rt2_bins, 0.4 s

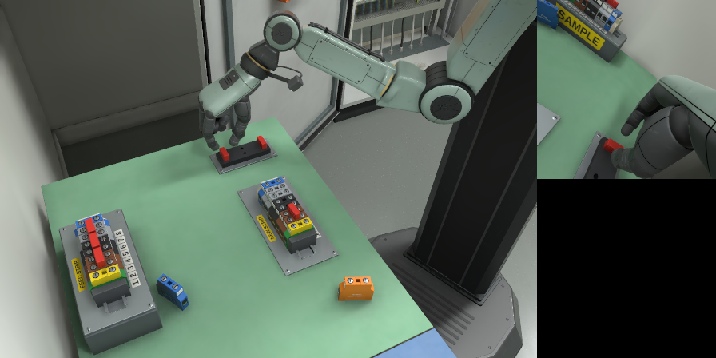R 442 -407 62, 7 -3 -100, 92 -39 8, 11, tips 19 35 149, 20 78 150, 8 52 89, -13 48 79. Base. Camera 975 227 794, -51 -48 -72, -69 73 0

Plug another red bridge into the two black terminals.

0 128 128 126 128 128 128 232 128 128 128 128 128 128 128 128 128 128 128 128 128 128 128
